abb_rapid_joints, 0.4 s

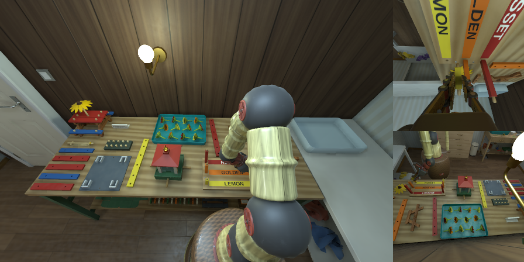R joints 20 5 41 120 -81 47 -18, 310 -312 131, -19 -70 -69, 96 -27 1, 17. Torso joints 236. Base. Camera 49 162 927, 63 -24 -74, -35 -94 0
MoveAbsJ [19.7,5.4,41.1,119.7,-81.2,47.1,-18.3], vmax, fine, tool0;
g_MoveTo 17.0;
Set_torso [236.4];
Set_base [0.0,0.0,0.0];

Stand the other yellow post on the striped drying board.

MoveAbsJ [18.3,11.5,48.8,115.2,-84.5,59.7,-4.8], vmax, fine, tool0;
g_MoveTo 7.2;
Set_base [0.0,-0.1,0.0];
